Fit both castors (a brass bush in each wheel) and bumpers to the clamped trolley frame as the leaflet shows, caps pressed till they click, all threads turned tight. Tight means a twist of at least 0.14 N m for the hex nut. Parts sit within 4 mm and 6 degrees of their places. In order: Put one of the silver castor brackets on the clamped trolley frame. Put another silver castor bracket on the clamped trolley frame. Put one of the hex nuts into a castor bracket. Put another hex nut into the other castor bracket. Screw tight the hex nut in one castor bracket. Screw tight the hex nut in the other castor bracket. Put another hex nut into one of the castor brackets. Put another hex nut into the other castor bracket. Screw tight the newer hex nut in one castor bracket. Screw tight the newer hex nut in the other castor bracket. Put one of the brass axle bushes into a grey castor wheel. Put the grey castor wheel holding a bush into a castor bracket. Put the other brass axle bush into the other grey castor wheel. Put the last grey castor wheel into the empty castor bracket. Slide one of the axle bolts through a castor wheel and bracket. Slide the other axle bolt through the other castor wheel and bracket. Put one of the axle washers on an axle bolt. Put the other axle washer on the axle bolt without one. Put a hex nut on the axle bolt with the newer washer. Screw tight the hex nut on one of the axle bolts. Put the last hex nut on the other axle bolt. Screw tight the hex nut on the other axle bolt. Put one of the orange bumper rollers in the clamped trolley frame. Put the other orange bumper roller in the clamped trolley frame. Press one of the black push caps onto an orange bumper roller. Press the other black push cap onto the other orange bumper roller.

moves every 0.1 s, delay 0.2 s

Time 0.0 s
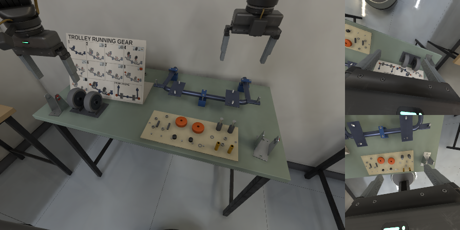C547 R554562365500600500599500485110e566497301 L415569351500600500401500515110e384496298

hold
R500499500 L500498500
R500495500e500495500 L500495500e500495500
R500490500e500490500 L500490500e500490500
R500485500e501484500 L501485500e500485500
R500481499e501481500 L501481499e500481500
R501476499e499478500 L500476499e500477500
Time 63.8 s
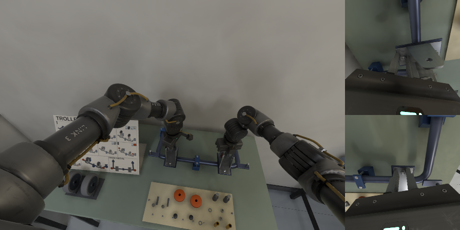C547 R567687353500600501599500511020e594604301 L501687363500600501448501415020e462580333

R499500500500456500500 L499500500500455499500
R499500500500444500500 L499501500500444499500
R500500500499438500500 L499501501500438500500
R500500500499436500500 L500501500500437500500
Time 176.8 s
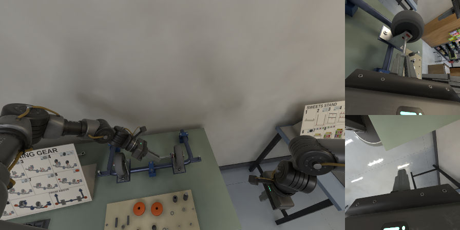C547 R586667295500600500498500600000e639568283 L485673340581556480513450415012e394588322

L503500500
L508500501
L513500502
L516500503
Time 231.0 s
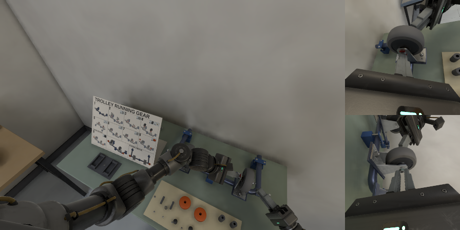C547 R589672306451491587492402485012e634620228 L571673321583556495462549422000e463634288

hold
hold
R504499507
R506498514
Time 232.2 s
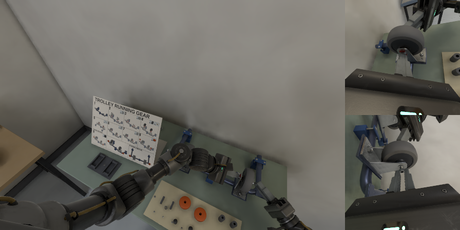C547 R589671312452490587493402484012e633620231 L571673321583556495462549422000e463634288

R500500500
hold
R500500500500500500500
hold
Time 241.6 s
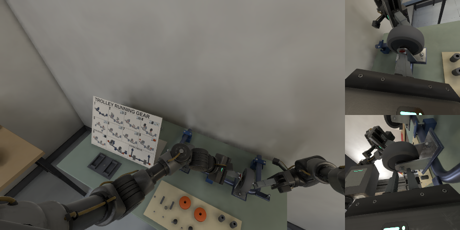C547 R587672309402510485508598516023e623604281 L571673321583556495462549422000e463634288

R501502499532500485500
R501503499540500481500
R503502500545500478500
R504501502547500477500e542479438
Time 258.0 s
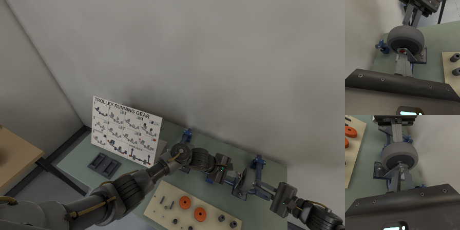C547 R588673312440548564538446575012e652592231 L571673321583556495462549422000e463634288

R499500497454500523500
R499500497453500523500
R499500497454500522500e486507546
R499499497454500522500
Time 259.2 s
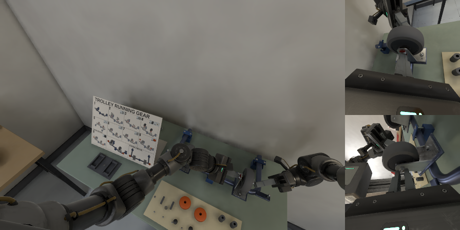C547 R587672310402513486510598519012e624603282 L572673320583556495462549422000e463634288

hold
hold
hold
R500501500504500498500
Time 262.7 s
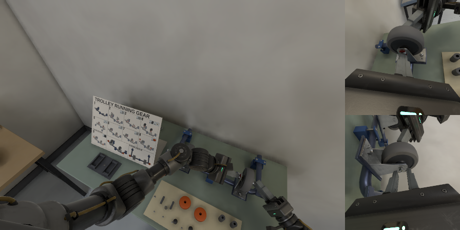C547 R588671313451490587493402484013e633621225 L571673321583556495462549422000e463634288

hold
R500500500493501503500
R500501500484501508500
R500501500472501514500e528468502
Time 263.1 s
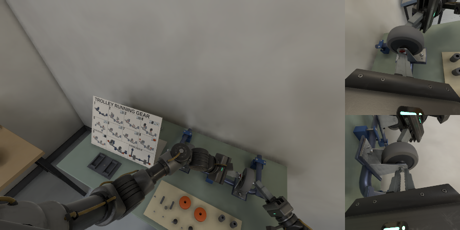C547 R588671313451491587494401487012e634620224 L571673321583556495462549422000e463634288

R499502500462500519500
R499502500456500522500
R499502499454499523500
R499502499455499522500
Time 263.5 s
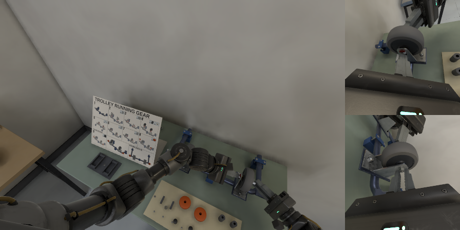C547 R588672313451521585517407533012e645606226 L571673321583556495462549422000e463634289

R498502498455499522500
R498501498455500523500
R498501498454500523500
R498501498454499523500e501489532
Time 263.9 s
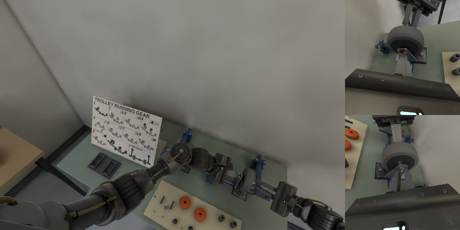C547 R588673312439550562539451578012e652592231 L571673321583556495462549422000e463634288

R498500498454499523500
R498500498454500523500
R498500498454500523500
R499499497455500523500
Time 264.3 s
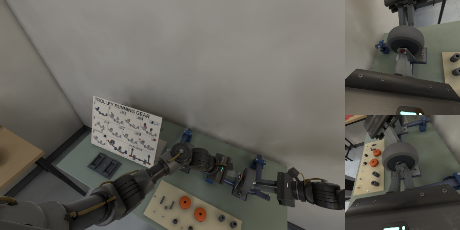C547 R587673311422557527544518588012e651590243 L571673320583556495462549422000e463634288

R499499497454500523500
R498499497455500523500
R498498498456500522500e448516572
R499498500461500519500e448516558
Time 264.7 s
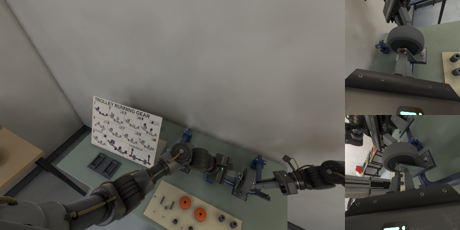C547 R587672309407537497529576558012e640596265 L572673320583556495462549422000e463634288

R500498501468500515500
R500498500479500511500
R500499500490500506500
R500500500497500502511
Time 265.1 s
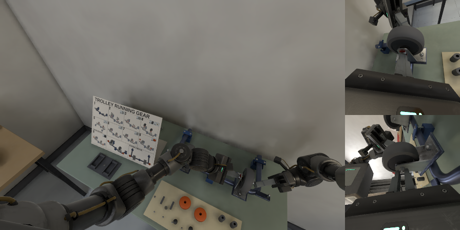C547 R587672310402512486510598518012e624603282 L572673320583556495462549422000e463634288

hold
hold
hold
R500500500506500498500
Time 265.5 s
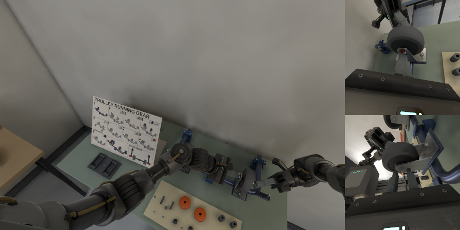C547 R587672310402510486508599515023e622604282 L571673321583556495462549422000e463634288

R500501500515500494500
R500502500526500488500
R500503499535500483500
R502502499541500479500
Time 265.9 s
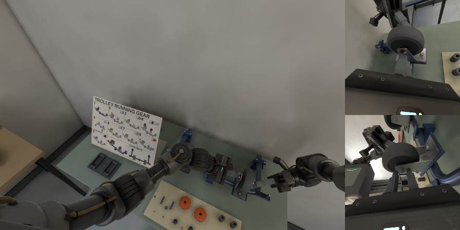C547 R586672310403520489516593532023e629600279 L572673320583556495462549422000e463634288

R504501501544500477500
R504500503546500477500e538483435
R503500504546500477500
R502499504546501478500
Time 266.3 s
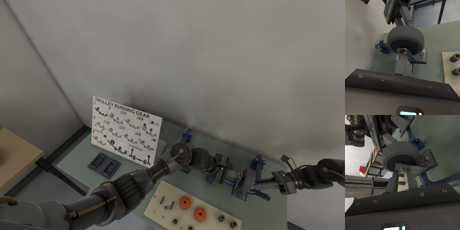C547 R587673310413549508537553576023e646594255 L571673321583556495462549422000e463634289

R502499503546501478500
R502499502546501478500
R502499502547501478500
R501499502547501478500
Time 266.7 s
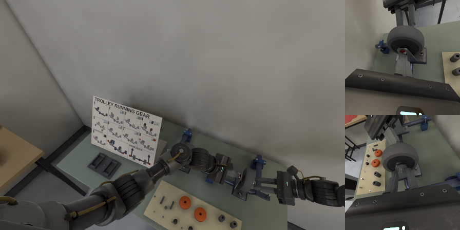C547 R587673312430557542543487589023e653590237 L571673321583556495462549422000e463634288

R501499501546501478500
R501499501546501478500
R502499500546501478500e481536486
R501499500547501478500
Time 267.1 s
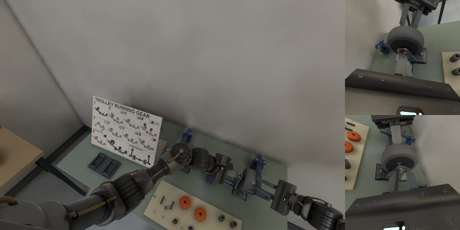C547 R588672313444539573530427562023e650597227 L571673321583556495462549422000e463634288

R501498500547501477500
R500498499543501479500
R499498498536501483500
R499499498525501489500
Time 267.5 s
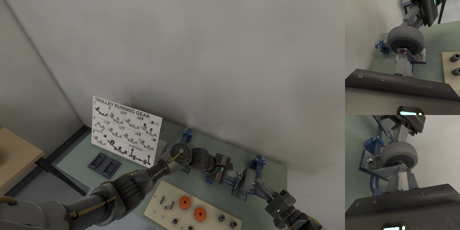C547 R589671313452505587503400507023e640613224 L571673321583556495462549422000e463634288

R499500498513501494500
hold
hold
hold
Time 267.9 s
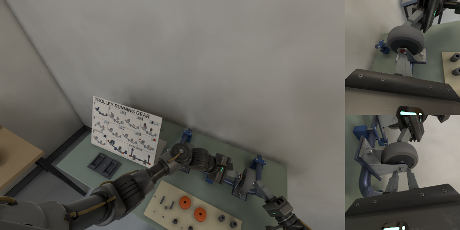C547 R588671313452490587492402484023e633621224 L571673321583556495462549422000e463634288

R500500500500500501477
hold
hold
hold
R500500500496499502500
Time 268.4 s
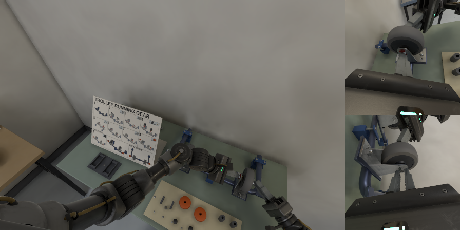C547 R588671313452490587493401484012e633621224 L571673321583556495462549422000e463634288

R500501500487499506500
R500502500475499512500
R500503500464499518500e532461504
R499503499457499521500
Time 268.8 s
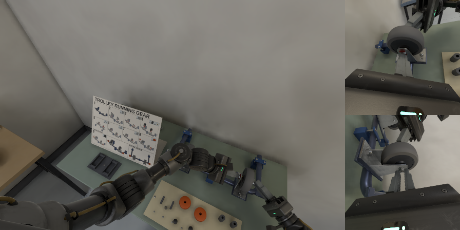C547 R588671313452497588498400495012e638616224 L571673321583556495462549422000e463634288

R499503499455499522500
R499502498455499522500
R498502498455499522500
R498501497454499522500
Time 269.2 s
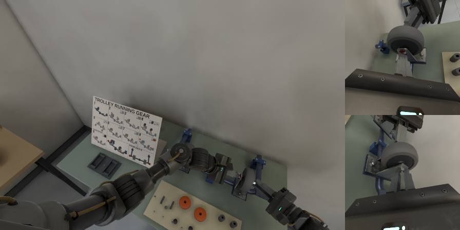C547 R588672313447531579525417549012e649599227 L571673321583556495462549422000e463634288

R498501497454499522500
R498501497454499522500e502487531
R499500498454499523500
R499500498454499523500
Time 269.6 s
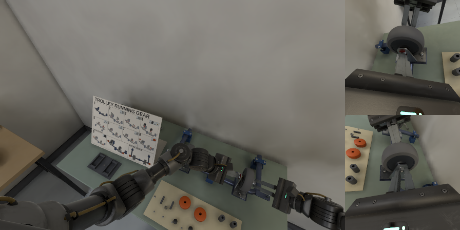C547 R587673312434554552542470585012e653591235 L571673321583556495462549422000e463634288

R499500497454499523500
R499500497454499522500
R499499497454499522500
R499499497455499522500
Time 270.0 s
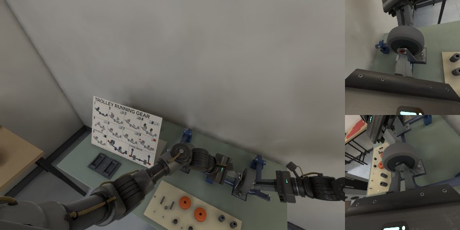C547 R587673311416552516540538583012e648594252 L571673320583556495462549422000e463634288

R499499498458500521500e453513569
R499498499462501519500
R500498500467500515500e455518540
R500498501474500512500
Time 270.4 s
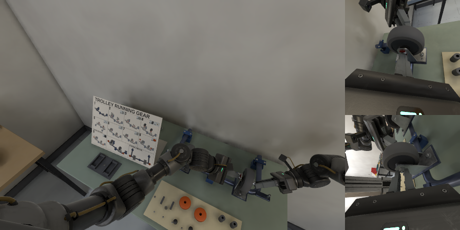C547 R587672309404527491521587545012e631599277 L571673320583556495462549422000e463634288

R500499500485499508500
R500500500494500504511
hold
hold
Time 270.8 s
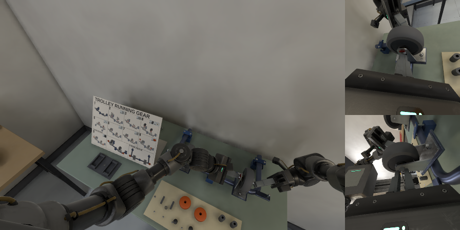C547 R587672310402510485508598516012e621605283 L571673321583556495462549422000e463634288

hold
R500500500502500500500
R500501500510500496500
R500502500519501491500
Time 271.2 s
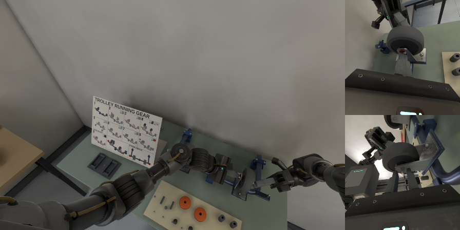C547 R587672310402510485507599515023e621605283 L571673321583556495462549422000e463634288

R501502499530500485500
R501502498537500482500
R502501500543499479500e553483433
R504501502545500478500
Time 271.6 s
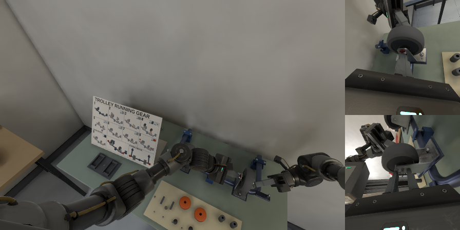C547 R586673310404526491520588543023e635598272 L571673320583556495462549422000e463634288

R503500504547501477500
R503500504546502478500
R502499504547501478500
R502499503546501478500
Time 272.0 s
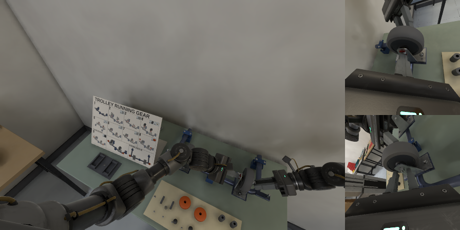C547 R587673311416552515539540583023e649592248 L571673321583556495462549422000e463634289

R502499502546501478500
R502499501546501478500e502504469
R501499501547501478500
R501498501547501478500
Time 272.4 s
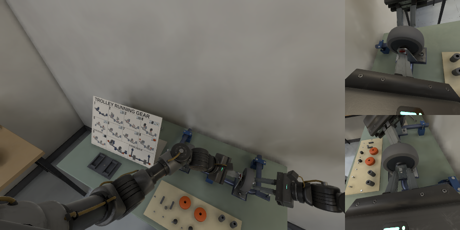C547 R587673312433555549541473587023e653591233 L571673321583556495462549422000e463634288

R501499501547501478500
R502498501547501478500
R501498500547501478500
R501498499546501479500e467548495
